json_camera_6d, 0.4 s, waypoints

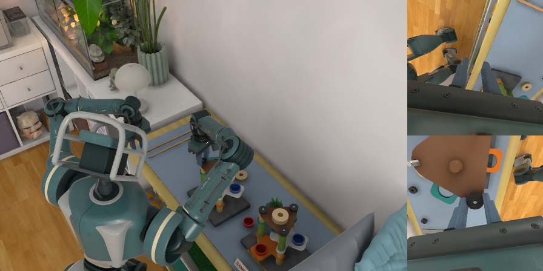R -3 95 1739, 3 73 68, -63 54 -56, 29. L -256 49 1749, 3 74 68, 78 -44 44, 25. Base. Camera 1480, -3 -73 -68
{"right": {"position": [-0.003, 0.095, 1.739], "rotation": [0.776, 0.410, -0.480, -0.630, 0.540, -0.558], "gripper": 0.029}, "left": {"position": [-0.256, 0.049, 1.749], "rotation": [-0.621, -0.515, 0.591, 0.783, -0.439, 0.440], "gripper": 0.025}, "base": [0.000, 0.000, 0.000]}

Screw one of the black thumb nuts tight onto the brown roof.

{"right": {"position": [-0.002, 0.094, 1.738], "rotation": [0.777, 0.409, -0.479, -0.629, 0.541, -0.558], "gripper": 0.040}, "left": {"position": [-0.255, 0.049, 1.748], "rotation": [-0.621, -0.516, 0.591, 0.783, -0.439, 0.440], "gripper": 0.025}, "base": [0.000, 0.000, -0.001]}
